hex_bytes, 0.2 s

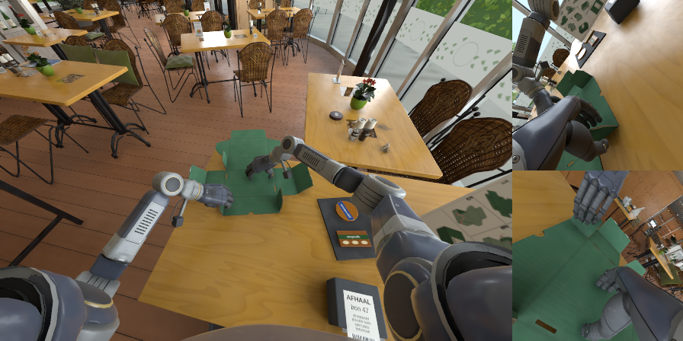R 18 639 470, -2 99 13, -100 -1 -5, 74, tips 14 1 124, 20 89 125, 4 91 125, -12 91 122, -27 93 108. L -139 608 310, -1 98 21, -100 0 -5, 31, tips 15 -24 125, 21 -71 125, 4 -70 125, -12 -71 122, -27 -73 109. Base. Head -3 52. Camera 656, 0 78 62, 100 0 0

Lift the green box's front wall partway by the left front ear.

8008008008008008003EB7FF80D7F67FF80F7FF800800800800800800800800800800800800800800800C698007F380080080D80080080D80080080D8007FF819800800800800800800
